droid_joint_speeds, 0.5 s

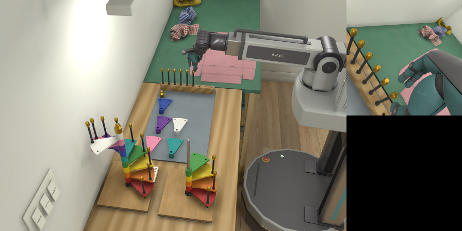R joints -6 95 38 -33 -80 68, 630 -29 988, -1 2 -100, 50 -87 -2, 36, tips 15 22 122, 24 73 123, 6 73 123, -8 31 78, -18 32 70. Torso joints 648. Base. Camera 290 1380 1966, 23 -71 -67, -96 -27 -4

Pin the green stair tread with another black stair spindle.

[0.00, -0.10, -0.002, -0.02, 0.07, 0.07, 0.78, 0.000, 0.017, 0.000, 0.000, -0.019, 0.000, 0.000, -0.016, 0.000, 0.000, 0.000, 0.000, 0.000, 0.000, 0.000, 0.000, 0.000, 0.000, 0.000]
